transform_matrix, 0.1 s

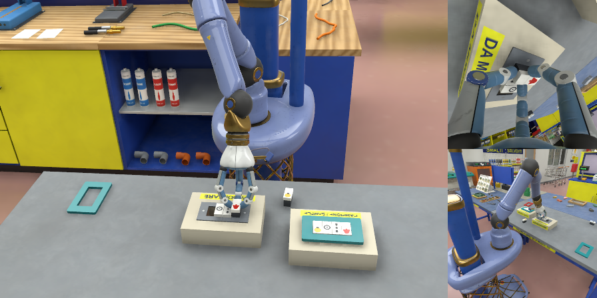R 544 85 77, 46 7 -89, 88 12 46, 20, tips 0 -17 145, 16 9 145, -17 9 145. Base. Camera 1475 352 847, -81 -25 -53, -27 96 -6
matrix: -0.134 0.879 0.457 0.544 0.991 0.117 0.066 0.085 0.005 0.462 -0.887 0.077; gripper: 0.020; thumb: 0.000 -0.017 0.145; index: 0.016 0.009 0.145; middle: -0.017 0.009 0.145
base: 0.000 0.000 0.000

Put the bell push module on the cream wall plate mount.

matrix: -0.135 0.879 0.457 0.544 0.991 0.117 0.066 0.085 0.005 0.462 -0.887 0.077; gripper: 0.006; thumb: 0.000 -0.013 0.143; index: 0.005 0.005 0.140; middle: -0.006 0.005 0.140
